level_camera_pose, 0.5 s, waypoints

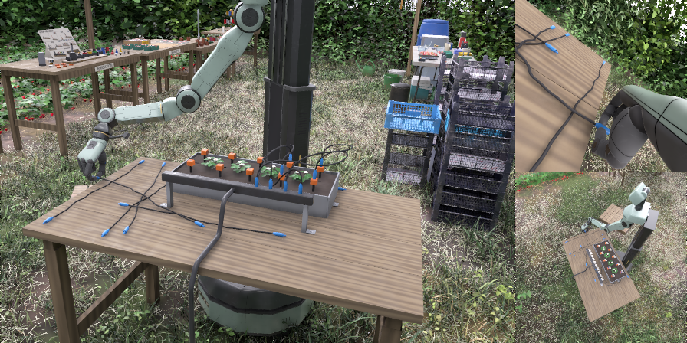R -634 742 1674, -1 100 -5, -38 -5 -92, 0, tips 22 42 128, 25 66 131, 8 54 76, -13 51 67. Base. Camera 1507, 1 38 93, 100 -3 0
R342685668499600495462495408000t500500500i500500500m500500500r500500500 B500500500

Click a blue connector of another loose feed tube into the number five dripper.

R341689668499600495462495408000t501507497i502493496m500500501r500501500
